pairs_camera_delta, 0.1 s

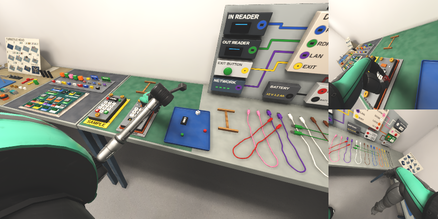R 482 149 23, 2 77 64, 79 -40 46, 96, tips 15 -12 123, 21 106 124, 4 106 125, -13 107 122, -28 104 102. L -50 -3 658, -1 63 78, 51 67 -53, 6, tips 15 -32 124, 16 -60 124, 7 -45 63, -10 -42 56, -22 -42 51. Base. Camera 506, -3 -77 -64

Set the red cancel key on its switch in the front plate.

R: position x=+0 y=+0 z=+0 | L: position x=-62 y=+6 z=-3 rotation rx=+1.1 ry=-10.4 rz=-8.7 grip=-6 thumb thumb_x=+2 thumb_y=-13 thumb_z=-3 index index_x=+2 index_y=+11 index_z=-4 middle middle_x=+0 middle_y=+0 middle_z=+0 ring ring_x=-1 ring_y=+1 ring_z=+1 little little_x=+1 little_y=+1 little_z=+1 | base forward=+0 left=+0 turn_left=+0.0
